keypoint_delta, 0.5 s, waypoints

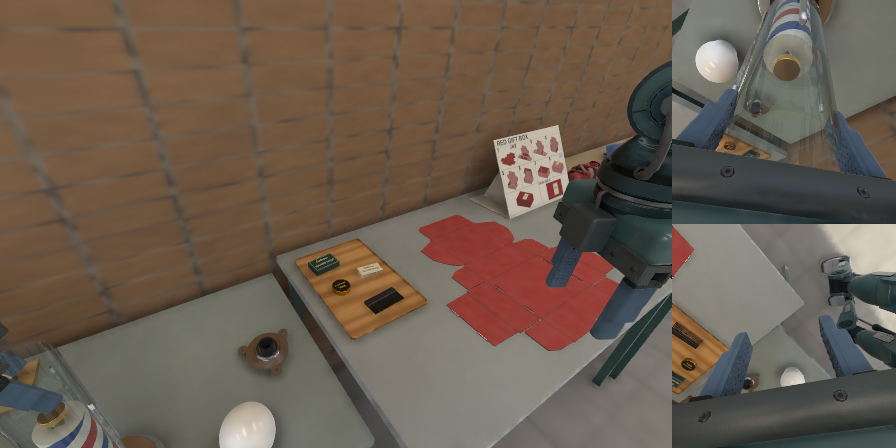R 267 254 250, 0 100 -1, 4 -1 -100, 64. L -379 373 228, 17 94 29, -87 0 49, 84. Base. Head -8 32. Camera 685, 0 53 85, 100 0 0

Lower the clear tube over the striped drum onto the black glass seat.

R500500500 L499566500505500497496500502 B500500500
